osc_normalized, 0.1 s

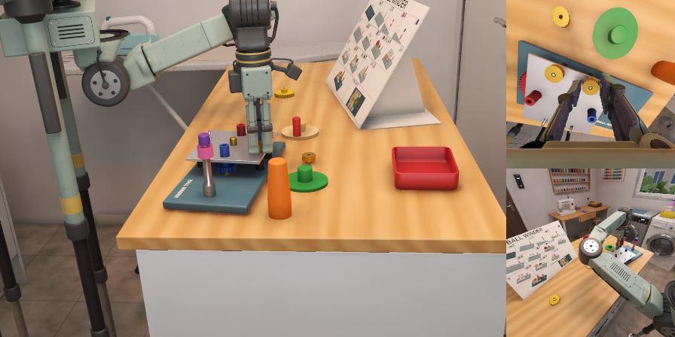R 491 -410 77, 0 0 -100, -13 -99 0, 33. Base. Camera 253 -1434 473, 20 90 -40, 97 -24 -6

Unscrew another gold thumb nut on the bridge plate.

[0.000, 0.000, 0.000, 0.002, -0.005, -0.349, 0.45, 0.000, 0.000, 0.000]
